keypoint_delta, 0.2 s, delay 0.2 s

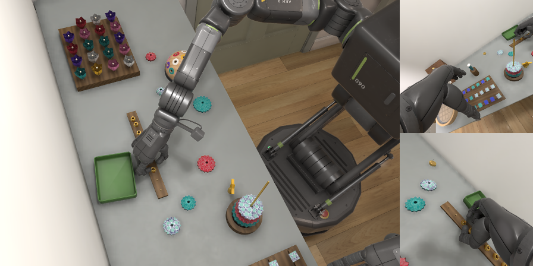R -39 954 399, 8 99 -12, -73 -2 -68, 10, tips 17 29 106, 18 65 107, 7 43 74, -10 40 66, -22 39 59. L 364 685 118, -3 100 8, 92 0 39, 96, tips 15 12 123, 21 -106 124, 4 -106 125, -13 -107 122, -28 -104 102. Camera 978, 8 88 47, 100 -9 0

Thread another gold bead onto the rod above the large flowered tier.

R496522496504500502497499496t500499500i500500500m500501500r500500500l500500500 L500500500
